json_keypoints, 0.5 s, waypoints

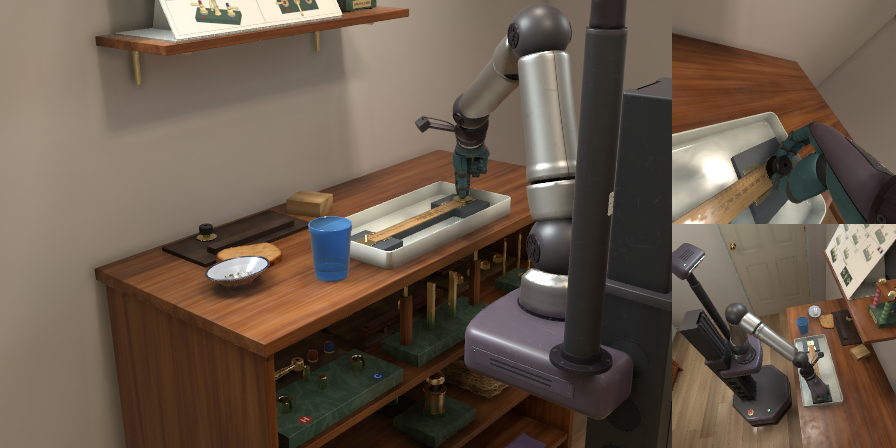R 491 -325 49, 0 1 -100, 55 -83 -1, 21, tips 14 29 124, 23 65 125, 6 66 125, -10 43 56, -22 42 51. Base. Camera -575 1205 642, 65 -68 -34, -73 -68 -3
{"arm": {"points": [490.2, -326.7, 169.1, 479.1, -307.9, 49.3, 501.9, -342.3, 48.9], "thumb": [14.2, 29.2, 123.8], "index": [23.3, 64.7, 124.8], "middle": [6.2, 66.4, 125.3], "ring": [-10.1, 42.7, 55.7], "little": [-22.0, 41.8, 50.8]}, "base": [0.0, 0.0, 0.000]}

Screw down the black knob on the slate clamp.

{"arm": {"points": [492.4, -327.0, 170.7, 498.8, -315.1, 50.7, 485.8, -338.3, 50.6], "thumb": [17.4, 42.3, 120.4], "index": [22.2, 57.7, 122.9], "middle": [5.7, 57.8, 122.3], "ring": [-10.6, 42.3, 56.1], "little": [-21.3, 41.0, 51.4]}, "base": [0.0, 0.1, 0.000]}
